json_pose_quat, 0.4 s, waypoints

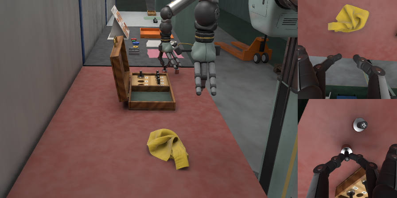R 494 -442 61, -3 4 -100, -70 71 5, 8, tips 0 -15 145, 23 100 131, 0 11 146, -23 98 133. L 450 419 258, 0 0 -100, 0 -100 0, 28, tips 0 24 145, 23 -101 131, 0 -22 147, -23 -101 131. Base. Camera 654 1370 611, -3 -92 -40, -100 2 2
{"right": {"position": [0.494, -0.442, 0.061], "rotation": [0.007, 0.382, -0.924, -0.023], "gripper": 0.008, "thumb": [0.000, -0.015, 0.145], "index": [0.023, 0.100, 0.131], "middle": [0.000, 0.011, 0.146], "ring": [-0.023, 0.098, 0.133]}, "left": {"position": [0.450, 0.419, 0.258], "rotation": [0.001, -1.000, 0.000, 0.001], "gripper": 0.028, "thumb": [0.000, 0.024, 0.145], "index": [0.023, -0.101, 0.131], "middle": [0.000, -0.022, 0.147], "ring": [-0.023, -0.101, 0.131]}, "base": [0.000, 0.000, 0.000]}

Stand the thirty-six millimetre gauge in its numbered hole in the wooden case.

{"right": {"position": [0.494, -0.441, 0.089], "gripper": 0.000, "thumb": [0.000, 0.000, 0.138], "index": [0.023, 0.090, 0.140], "middle": [0.000, -0.009, 0.136], "ring": [-0.023, 0.091, 0.139]}, "left": {"thumb": [0.000, 0.023, 0.145], "index": [0.023, -0.103, 0.129], "ring": [-0.023, -0.103, 0.129]}}
